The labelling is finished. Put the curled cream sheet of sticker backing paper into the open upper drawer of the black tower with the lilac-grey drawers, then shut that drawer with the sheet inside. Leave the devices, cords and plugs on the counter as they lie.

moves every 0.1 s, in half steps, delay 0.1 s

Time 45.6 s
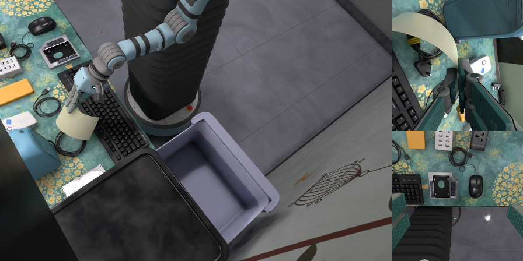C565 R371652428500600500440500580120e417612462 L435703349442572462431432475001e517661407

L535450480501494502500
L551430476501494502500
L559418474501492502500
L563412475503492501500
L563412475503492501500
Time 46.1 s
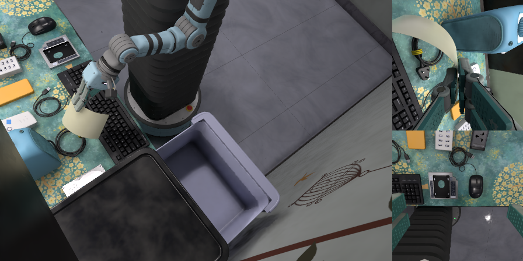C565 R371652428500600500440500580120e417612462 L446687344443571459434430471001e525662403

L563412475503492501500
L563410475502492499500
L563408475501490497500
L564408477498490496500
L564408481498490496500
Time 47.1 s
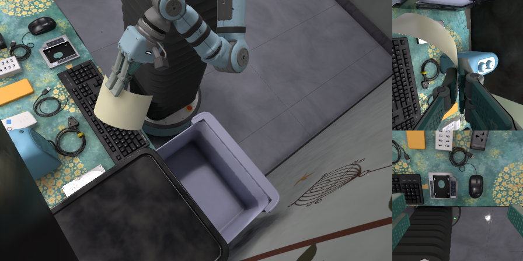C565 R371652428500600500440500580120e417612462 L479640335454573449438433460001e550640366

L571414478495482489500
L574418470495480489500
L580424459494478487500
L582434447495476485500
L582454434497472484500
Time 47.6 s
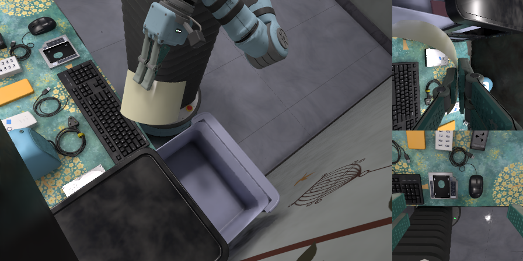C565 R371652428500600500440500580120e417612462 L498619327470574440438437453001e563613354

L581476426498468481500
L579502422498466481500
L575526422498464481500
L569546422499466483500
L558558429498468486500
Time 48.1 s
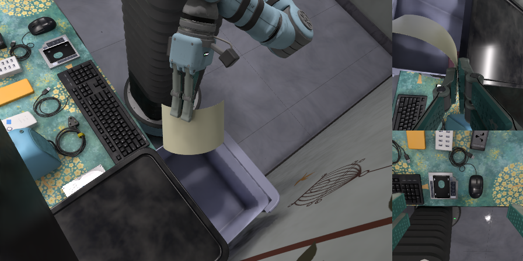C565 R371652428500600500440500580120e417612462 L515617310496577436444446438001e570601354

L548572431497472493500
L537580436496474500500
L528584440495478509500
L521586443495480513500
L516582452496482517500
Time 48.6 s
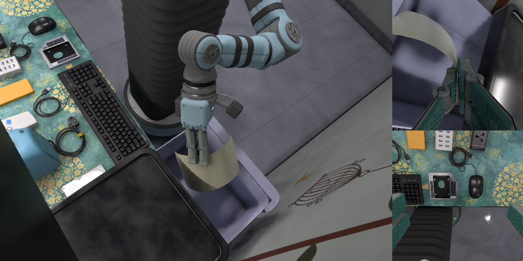C565 R371652428500600500440500580120e417612462 L528638290514577438461447425001e569610356

L513580459498484516500
L512572467498486516500
L511562476497488514500
L510554483497490514500
L509548485498492512500
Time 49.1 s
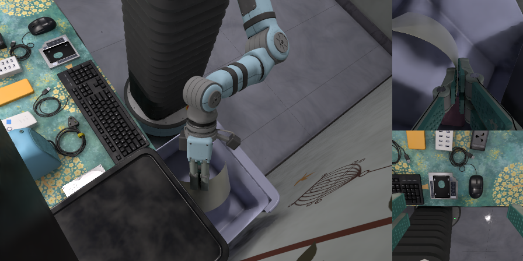C565 R371652428500600500440500580120e417612462 L532657281512578439478442421001e567619358

L508542488498494510500
L508534492499494507540
L505520496500496504540
L500508500499498503540
L499502503500500500535
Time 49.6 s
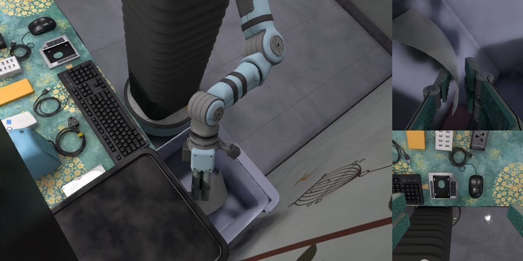C565 R371652428500600500440500580120e417612462 L534665278510579439486441421028e566623359

L501500502500500500500
L500500500
hold
hold
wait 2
L501480513498502496500
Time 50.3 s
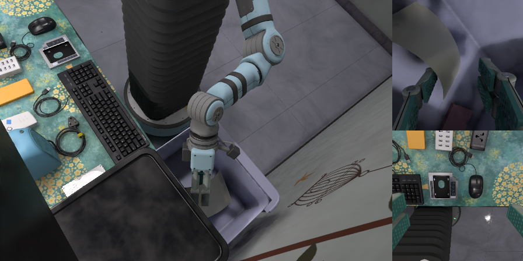C565 R371652428500600500440500580120e417612462 L534665278510579439487441421054e566623360

L500458526499502492494
L494442542500506489500
L486438552501508487468
L470432561498512486500
L457430567496516486460
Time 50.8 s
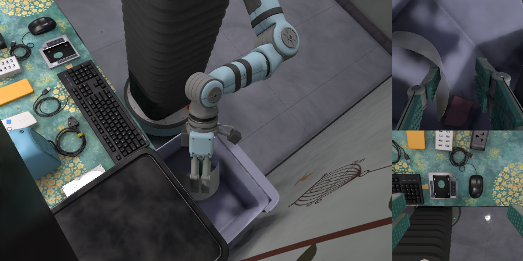C565 R371652428500600500440500580120e417612462 L532655286513577437480440422040e572615359

L449438572495520489500
L447448578494522492500
L447464584495522493500
L450482591498524496500
L456510593501524497500
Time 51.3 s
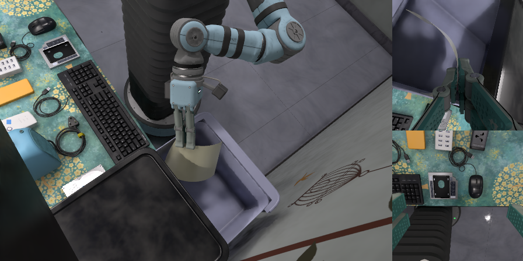C565 R371652428500600500440500580120e417612462 L519640305508572431461438431001e572612358

L465538589502524499500
L480566579505520496500
L497586563508516492500
L517596549507510491500
L532598543504506489500
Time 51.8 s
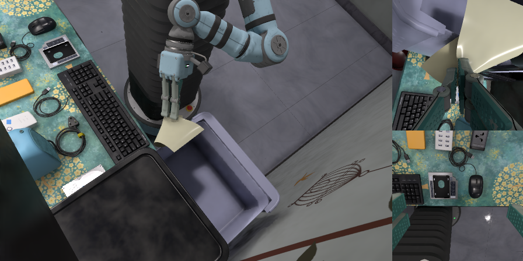C565 R371652428500600500440500580120e417612462 L512651326498572431447440440001e571628365

L544592542503506488500
L553586547501506487500
L559576551499506487500
L568566551498508486500
L583550536494508481500
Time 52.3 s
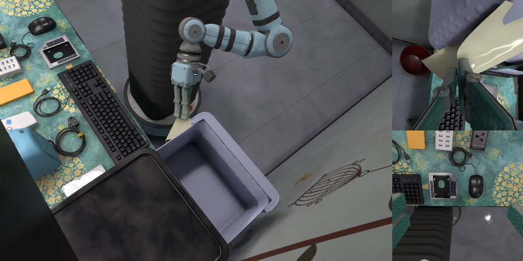C565 R371652428500600500440500580120e417612462 L524675337501572431438446443001e583636383

L595534513488508477500
L590518476481508476500
L575504446480508478500
L555496435481506482500
L536492438485506485500
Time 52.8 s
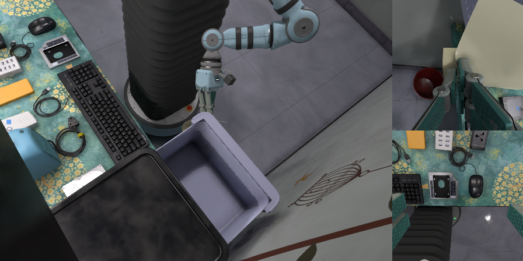C565 R371652428500600500440500580120e417612462 L545682337507562422425452455001e595620384

L518492462490502491500
L506494484
hold
hold
hold
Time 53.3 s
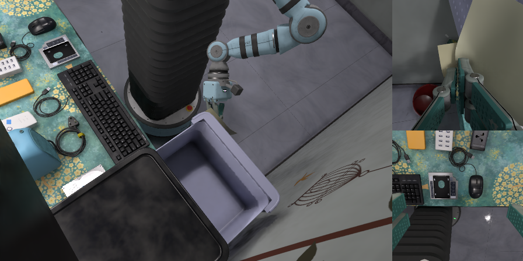C565 R371652428500600500440500580120e417612462 L550682328509556418420454461001e593614378

hold
hold
L498500510504496500500
L492500521510492502500
L486502532518488505500
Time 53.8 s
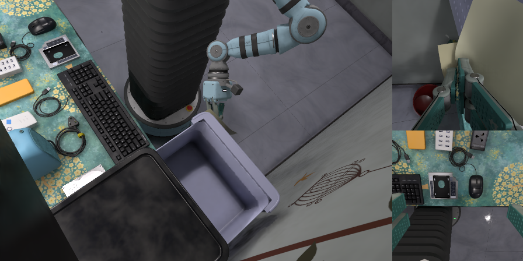C565 R371652428500600500440500580120e417612462 L550682329510557418421454459001e593614378

L482502538522484506500
L477500543527482506500
L470500546532482508500
L462496543534482509500
L458490538536482508500
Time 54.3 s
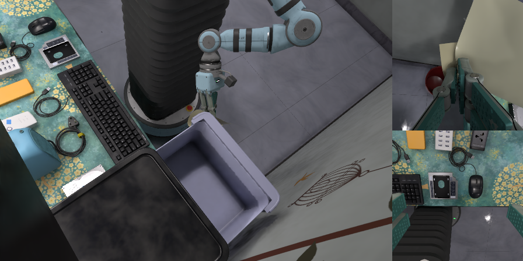C565 R371652428500600500440500580120e417612462 L545682339516572433430460440001e591617376

L451480532536482508500
L446472526535482511500
L438458523535484515500
L435446522531484517500
L434436518526486519500
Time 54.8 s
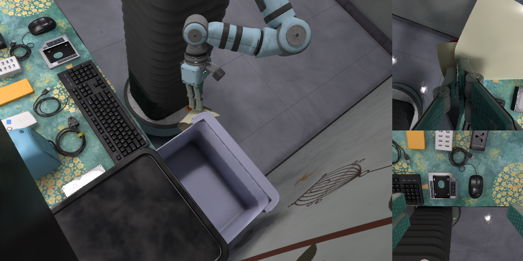C565 R371652428500600500440500580120e417612462 L532675347517590460444476421001e582618367

L433430512520490522500
L441424504513496520500
L447422499509498520500
L456426493504500518500
L467436490498502516500
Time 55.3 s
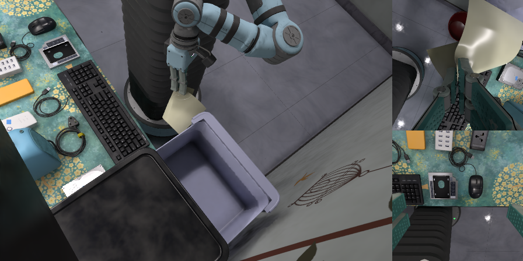C565 R371652428500600500440500580120e417612462 L516657349504597476453480414001e573614359

L482464493
L492484497500500504500
hold
hold
hold
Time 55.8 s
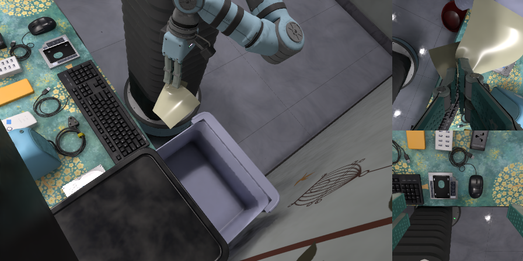C565 R371652428500600500440500580120e417612462 L512648348496597476454477414001e571611357

hold
hold
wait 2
L500500500
L496490495497500503500
L485470487491498508500
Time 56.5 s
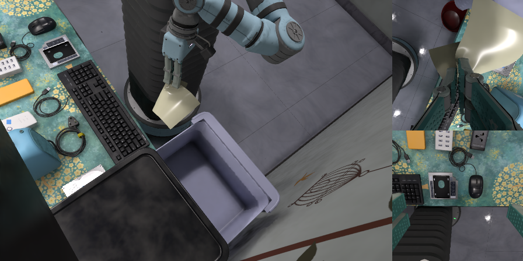C565 R371652428500600500440500580120e417612462 L512648348496597476454477414001e571611357

L477448477487498515500
L471432469482498519500
L469420463479498522500
L468412462476498526500
L470406456473496527500
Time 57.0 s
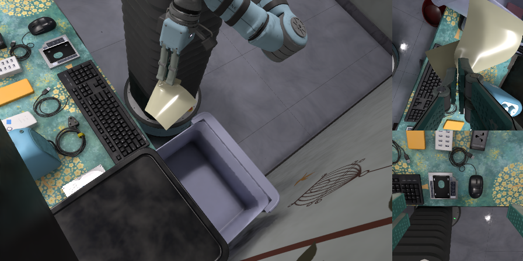C565 R371652428500600500440500580120e417612462 L507635342485592464459461417001e570605355

L476406454472492525500
L487410445471488524500
L500420430473482518500
L519438418475476513500
L533458411481472506500
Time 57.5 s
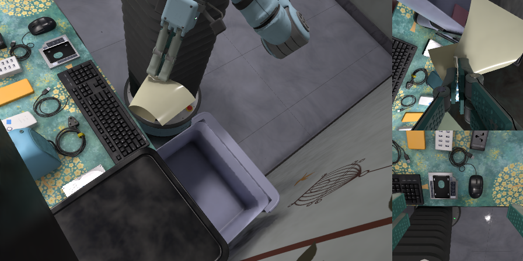C565 R371652428500600500440500580120e417612462 L503612328472577443476437426001e568601353

L547476408484468498500
L558492412487464495500
L563504418490462491500
L569514428493462490500
L572526440498462490500
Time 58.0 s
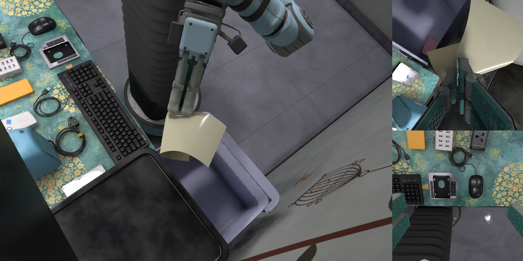C565 R371652428500600500440500580120e417612462 L515607306491571430495430429001e569600354

L575540452503462488500
L571552467510464489500
L565572478517466488500
L552586488522474490500
L535596496527484493500
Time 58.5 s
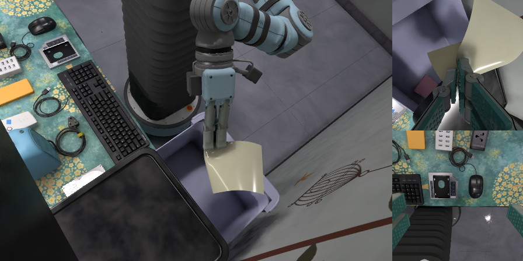C565 R371652428500600500440500580120e417612462 L532619294519575437511435425001e570602354

L519600498530494494500
L504594498530506494500
L490586498529516492500
L484578498527522493500
L481572497525528491500
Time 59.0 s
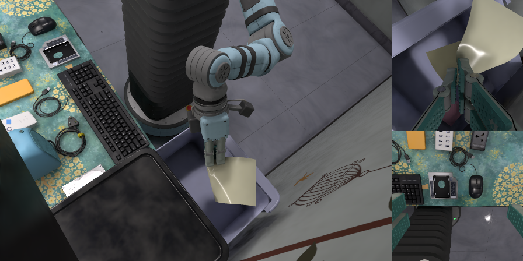C565 R371652428500600500440500580120e417612462 L537640293525586456510453413001e564614355

L485564496519530494500
L491560493511532495500
L497552488504532498500
L504544485499530498500
L508534483496526500500
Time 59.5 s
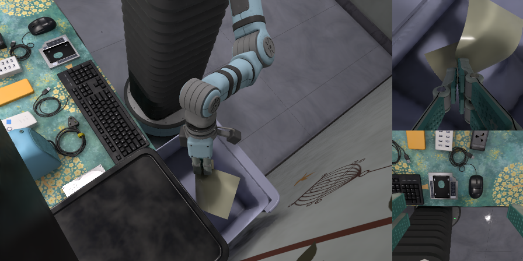C565 R371652428500600500440500580120e417612462 L534659291520592466483469407001e559621356

L508524483493522503500
L507518486491518504500
L504510489493514503540
L500504496496508502540
L500500500500502500540
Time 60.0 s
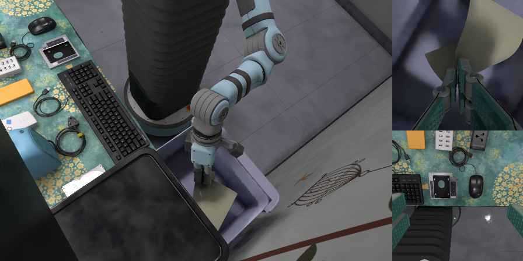C565 R371652428500600500440500580120e417612462 L536666287512590458467464413002e566620358

L500500500500500500540
L500500500500500500533
hold
hold
hold
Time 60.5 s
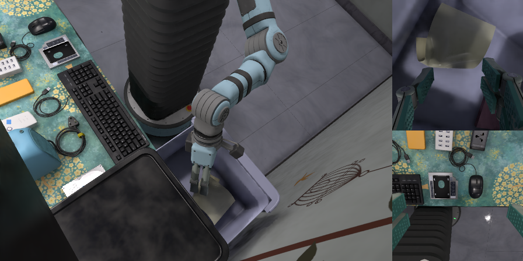C565 R371652428500600500440500580120e417612462 L536666287512590458466464413062e566620358

hold
hold
hold
hold
hold
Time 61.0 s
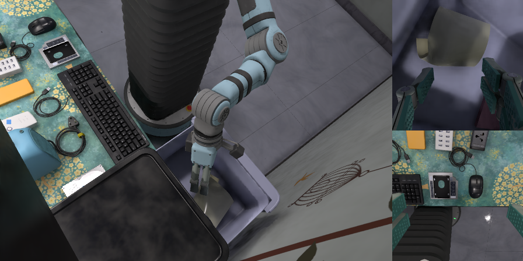C565 R371652428500600500440500580120e417612462 L536666287511590458466464413062e566620358

hold
hold
hold
L499496503
L491478510498506496500
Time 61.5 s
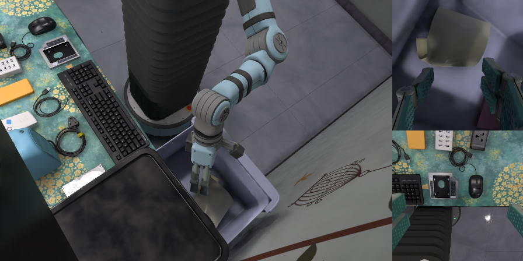C565 R371652428500600500440500580120e417612462 L536666287511590458466464413062e566620358

L484458522496512491494
L476438535493518488500
L472428545492522486487
L469422559493526483500
L466422573494530481484
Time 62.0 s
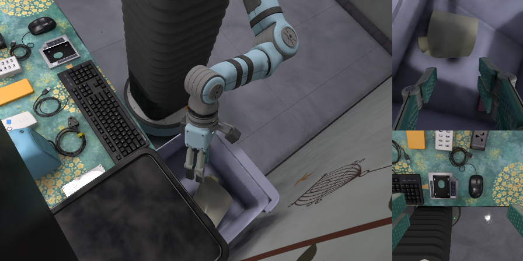C565 R371652428500600500440500580120e417612462 L531654293513587452454462420050e570613357

L465432585498534479500
L467452595500536480476
L469480605505536482500
L475510609510536483474
L487542601514534483500
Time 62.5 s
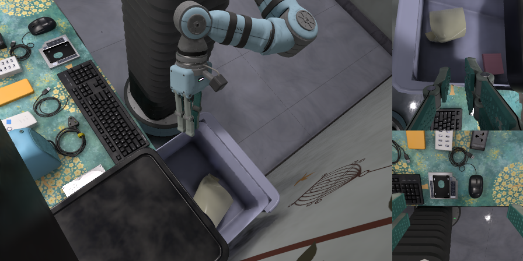C565 R371652428500600500440500580120e417612462 L522640315512582444427469439017e574603357

L503568588518532481500
L522586571521526478500
L535596557521520473500
L548598549519518472500
L557594545514518472500
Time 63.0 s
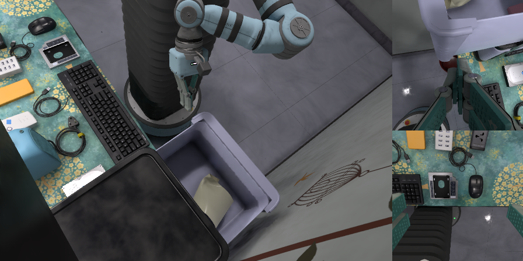C565 R371652428500600500440500580120e417612462 L524657336513586451410490458000e576611360

L566576532504520470500
L571562517495522469500
L565538500486522473500
L555518487482522478500
L545506474478526479500
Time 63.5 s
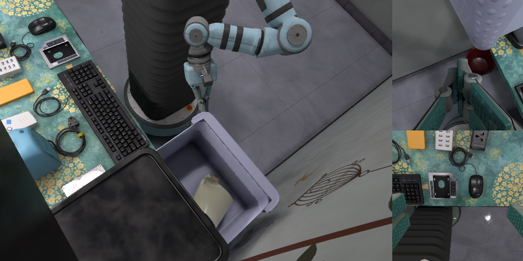C565 R371652428500600500440500580120e417612462 L540675342526581448404514474000e584618370

L536498467476526480500
L529492461475524483500
L524488459476522484500
L515488463479520487500
L510488467482518488500
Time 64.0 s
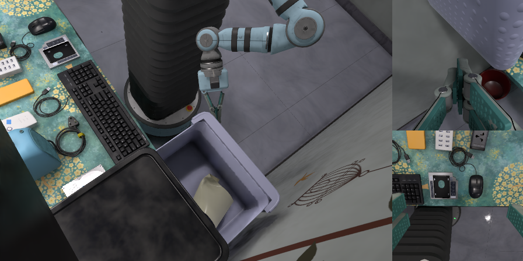C565 R371652428500600500440500580120e417612462 L549676335524566429404525490000e588610369

L504490479
L501496493497504497500
hold
hold
L485498487501502502500
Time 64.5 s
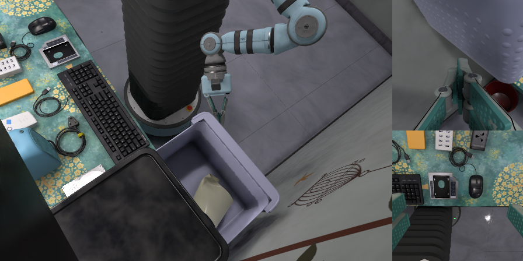C565 R371652428500600500440500580120e417612462 L551674329521557421405531497000e588607368

L470498472502506504500
L455498456503510507500
L444498450504514509500
L435498445504514509500
L431498443505514511500
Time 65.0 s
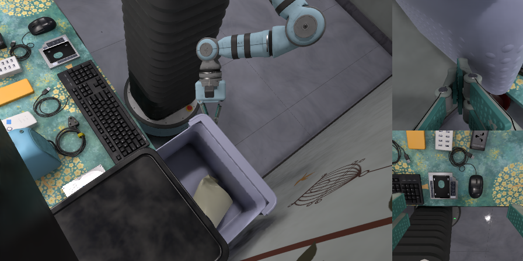C565 R371652428500600500440500580120e417612462 L543674322514560421404527503000e585607366

L431498443505514511500
L431498443504516509500
L430498445504514509500
L434498448502514510500
L443498455502512510500
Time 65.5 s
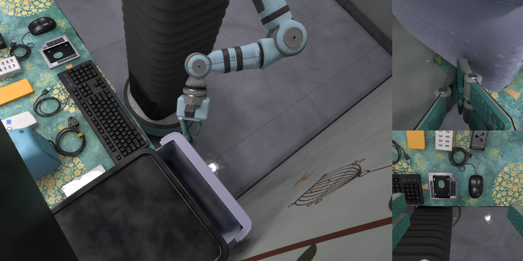C565 R371652428500600500440500580120e417612462 L526673307502565424403520514000e581624370

L454498463501510508500
L464498472
L474498481499506503500
L484498489499504503500
hold
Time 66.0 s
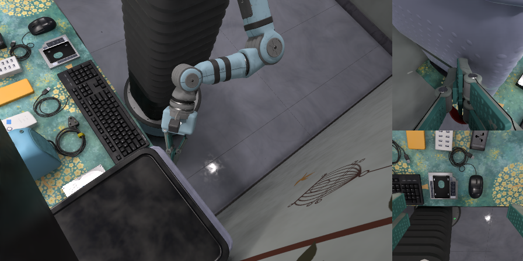C565 R371652428500600500440500580120e417612462 L515673298494566425403515521000e572633370

hold
hold
L497500499
L494500496
L493500494
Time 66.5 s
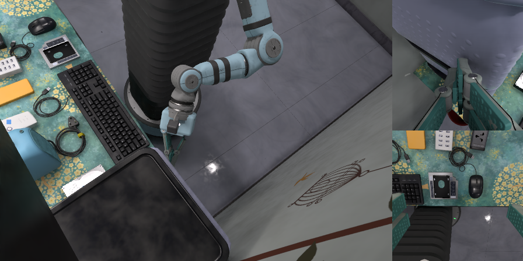C565 R371652428500600500440500580120e417612462 L515673297492566425403514522000e571634370

L493500494
L493500494
L494500496
L494500496
L494500496
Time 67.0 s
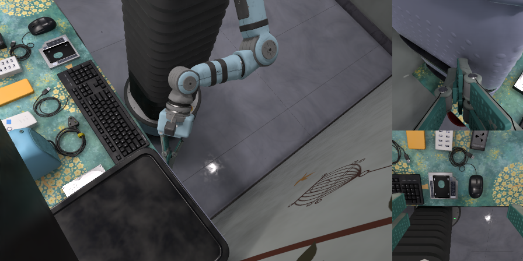C565 R371652428500600500440500580120e417612462 L513673296493566425403514522000e569636370

hold
L495500498
L494500496
L493500494
L493500494
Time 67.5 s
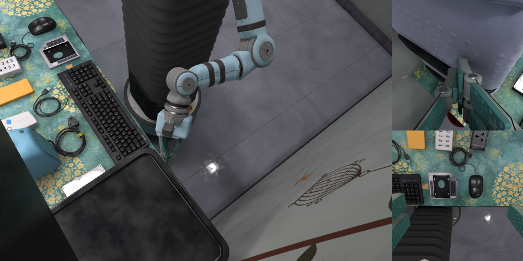C565 R371652428500600500440500580120e417612462 L512673295493566425403514522000e567637370

L500500500
hold
hold
hold
hold
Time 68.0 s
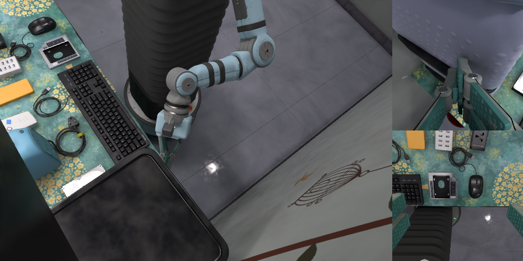C565 R371652428500600500440500580120e417612462 L512673295492566425403514522000e567637370

L500498500
L507498510
L518500527
L527502547502500499528
L534502557
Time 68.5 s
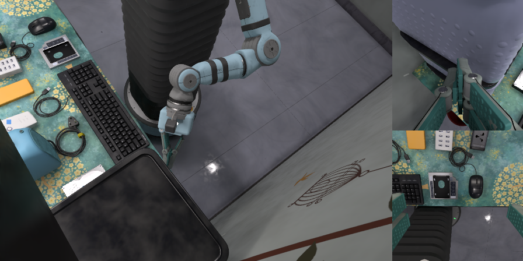C565 R371652428500600500440500580120e417612462 L514673299492566425403514522000e571635370

L535502565502498499540
L531502565502500499540
L526500559502500499540
L522500550502500499540
L514500533502500499534
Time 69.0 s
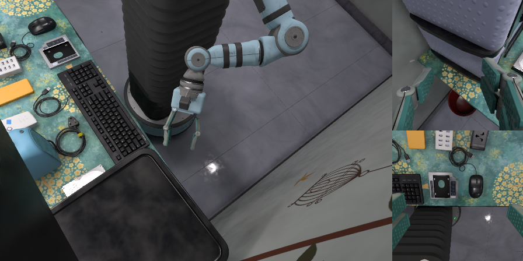C565 R371652428500600500440500580120e417612462 L522673315492566425403513522070e583621370

L507500517
hold
hold
hold
hold
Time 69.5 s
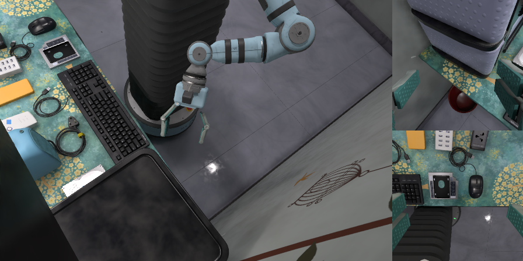C565 R371652428500600500440500580120e417612462 L523673318492566425404513523096e584616368

hold
hold
hold
hold
hold
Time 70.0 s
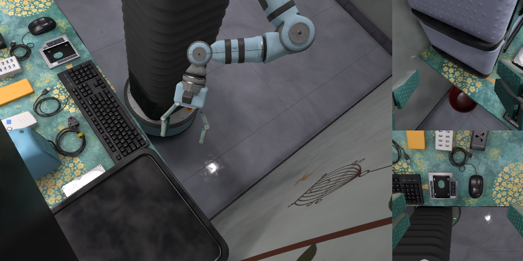C565 R371652428500600500440500580120e417612462 L523673318492566425404514523096e584616368

done
